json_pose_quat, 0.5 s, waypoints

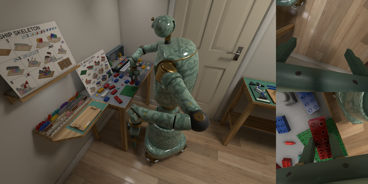R 353 -134 88, 0 -1 -100, -91 40 -1, 31. L 216 470 84, 0 0 -100, 0 100 0, 110. Base. Camera 121 941 792, 14 -78 -61, -98 -18 0
{"right": {"position": [0.353, -0.134, 0.088], "rotation": [0.001, 0.546, -0.838, 0.005], "gripper": 0.031}, "left": {"position": [0.216, 0.470, 0.084], "rotation": [0.002, -0.001, -1.000, 0.002], "gripper": 0.110}, "base": [0.000, 0.000, 0.000]}

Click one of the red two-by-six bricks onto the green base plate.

{"right": {"position": [0.344, -0.038, 0.046], "rotation": [-0.001, 0.642, -0.767, 0.000], "gripper": 0.021}, "left": {"position": [0.215, 0.470, 0.084], "rotation": [0.001, -0.001, -1.000, 0.002]}}
